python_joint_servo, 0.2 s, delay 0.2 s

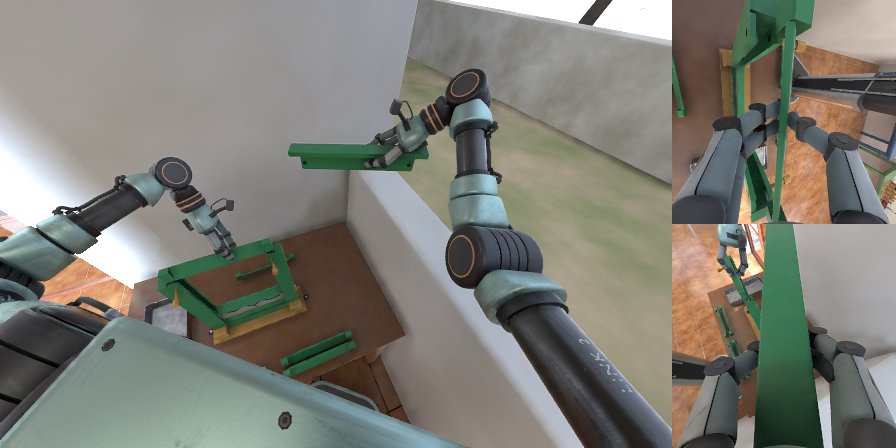R joints 68 -16 50 45 -108 21, 620 88 648, -15 73 -66, 98 21 1, 14, tips 0 -15 145, 12 16 146, -12 16 146. L joints -4 73 104 100 -96 57, 360 401 458, -21 -43 -88, -69 -57 45, 2, tips 0 10 145, 12 -9 146, -12 -9 147. Torso joints 937. Base. Head 17 50. Camera 129 26 979, 61 19 -77, 29 -96 0
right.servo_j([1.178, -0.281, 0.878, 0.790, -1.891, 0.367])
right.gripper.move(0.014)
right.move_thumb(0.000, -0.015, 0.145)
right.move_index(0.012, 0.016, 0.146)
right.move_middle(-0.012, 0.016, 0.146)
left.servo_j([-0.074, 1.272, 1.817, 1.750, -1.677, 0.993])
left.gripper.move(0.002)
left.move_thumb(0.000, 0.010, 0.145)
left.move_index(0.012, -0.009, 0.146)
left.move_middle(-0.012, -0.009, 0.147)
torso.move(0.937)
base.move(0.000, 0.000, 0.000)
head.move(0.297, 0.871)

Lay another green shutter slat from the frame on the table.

right.servo_j([1.178, -0.281, 0.880, 0.791, -1.891, 0.369])
right.gripper.move(0.000)
right.move_thumb(0.000, 0.006, 0.135)
right.move_index(0.012, -0.001, 0.139)
right.move_middle(-0.012, 0.002, 0.140)
left.servo_j([-0.200, 1.287, 2.060, 1.759, -1.603, 1.179])
left.gripper.move(0.000)
left.move_thumb(0.000, -0.011, 0.134)
left.move_index(0.012, 0.009, 0.138)
left.move_middle(-0.012, 0.010, 0.137)
